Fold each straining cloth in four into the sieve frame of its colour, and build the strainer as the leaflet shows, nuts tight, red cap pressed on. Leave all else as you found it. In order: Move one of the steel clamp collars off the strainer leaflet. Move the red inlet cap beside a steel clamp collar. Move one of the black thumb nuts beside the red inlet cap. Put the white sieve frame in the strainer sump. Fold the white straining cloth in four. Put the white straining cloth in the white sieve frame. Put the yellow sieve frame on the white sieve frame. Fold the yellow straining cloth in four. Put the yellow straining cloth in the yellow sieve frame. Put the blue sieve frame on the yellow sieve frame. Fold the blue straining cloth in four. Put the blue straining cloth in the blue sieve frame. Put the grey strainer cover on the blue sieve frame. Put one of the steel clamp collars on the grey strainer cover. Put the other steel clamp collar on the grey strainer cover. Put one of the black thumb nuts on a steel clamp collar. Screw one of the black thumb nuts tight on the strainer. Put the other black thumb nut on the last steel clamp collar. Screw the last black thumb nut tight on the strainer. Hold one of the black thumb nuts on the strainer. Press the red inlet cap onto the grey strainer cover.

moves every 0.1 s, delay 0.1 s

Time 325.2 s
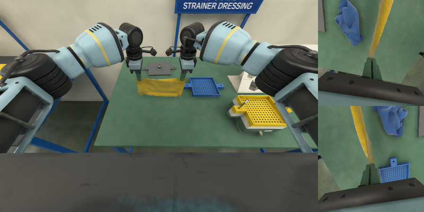C555 R534603366500600500500500600002e583547306 L475603365500600500500500400002e425550307 E500554

hold
hold
hold
hold
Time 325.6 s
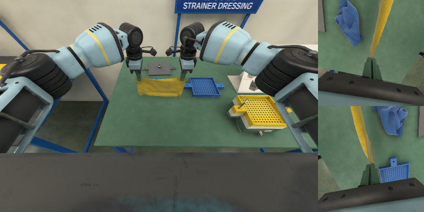C555 R534603366500600500500500600002e583547306 L475603365500600500500500400002e425550307 E500554

R500500495 L500500495
R500499488 L500499489e490497498
R500498481 L500498481e484496497
R500498475 L500497475
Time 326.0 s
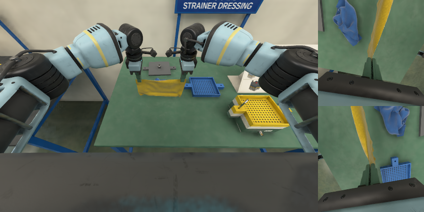C555 R534603362500600500500500600002e585547306 L475603362500600500501500400002e423550306 E500554

R500498470 L500498469
R500497466 L500497466
R500497464 L500498465
R500498464 L500498464
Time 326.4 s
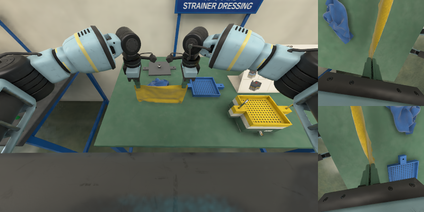C555 R534602347500600501500499600002e596546302 L475602347500600500501500400002e411550303 E500554

R500499465e517496492 L500498464
R500501465 L500500465
R500502465 L500502465
R500504464 L500504465e488501495
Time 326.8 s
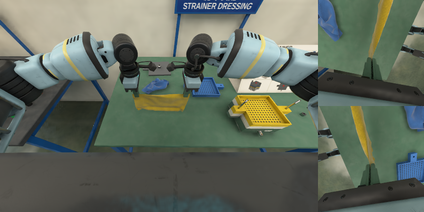C555 R534602334500600500500500600002e602545300 L475602333500600500500500400002e406551301 E500554

R500505465 L500505465e489500495
R501507465 L500506465
R500507466 L500507465
R500508467 L500509467
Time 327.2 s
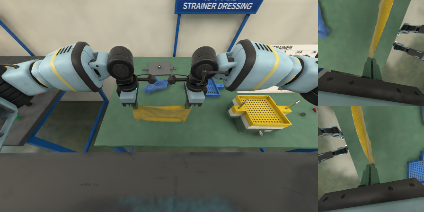C555 R534604318500600500500500600002e607547297 L475604318500600500501500400002e401552299 E500554

R500510473 L500511473
R500512480 L500512480
R500511487 L500511488
R500508492 L500507493
